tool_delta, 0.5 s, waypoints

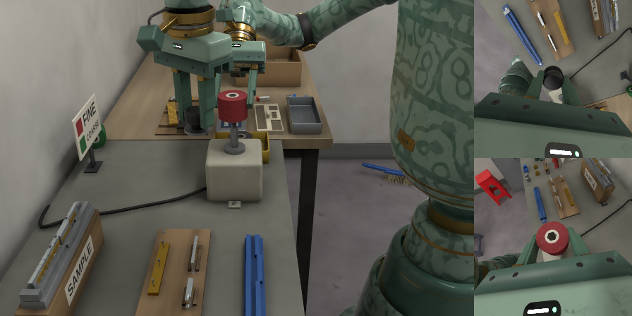R -14 333 812, -9 63 -77, -99 0 12, 55. L -64 274 616, 1 100 0, -75 1 66, 34. Base. Camera 528, -1 49 87, 100 2 0

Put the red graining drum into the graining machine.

R474499522499499500491 L500500500500500500466 B500500500
